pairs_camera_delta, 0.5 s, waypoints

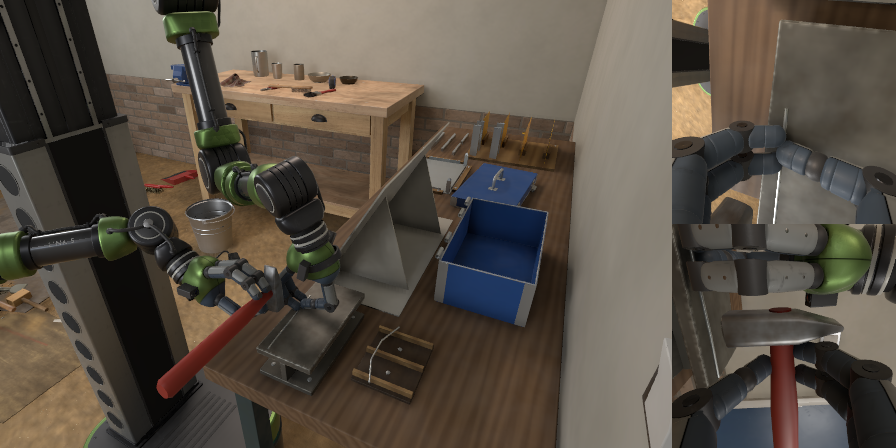R -123 117 652, 87 18 -45, -2 -92 -40, 14, tips 0 -17 145, 12 14 146, -12 14 146. L -60 149 736, -21 79 58, 88 41 -24, 0, tips 0 3 127, 12 -7 130, -12 -8 130. Base. Camera 551, -2 -87 -50

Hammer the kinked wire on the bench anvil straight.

R: position x=-38 y=-1 z=-46 rotation rx=+0.1 ry=+6.4 rz=+1.9 grip=-14 thumb thumb_x=+0 thumb_y=+26 thumb_z=-13 index index_x=+0 index_y=-25 index_z=-12 middle middle_x=+0 middle_y=-22 middle_z=-11 | L: position x=+16 y=-17 z=-8 rotation rx=-1.3 ry=+1.4 rz=-2.5 thumb thumb_x=+0 thumb_y=-15 thumb_z=-12 index index_x=+0 index_y=+15 index_z=-9 middle middle_x=+0 middle_y=+14 middle_z=-7 | base forward=+0 left=+0 turn_left=+0.0
